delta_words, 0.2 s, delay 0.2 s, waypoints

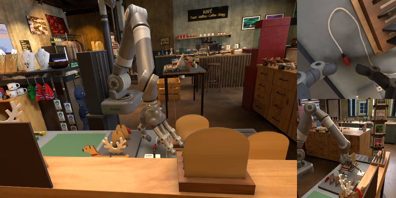R -8 419 623, 3 100 -2, 77 -3 -63, 38, tips 0 -32 158, 30 124 157, 0 30 160, -30 123 159. Base. Camera 454, -3 32 95, 100 8 0

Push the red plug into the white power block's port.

R right 1 down 8 away 1 tipaway 0 close 1t500500501i500501500m500500500r500502498 B500500500
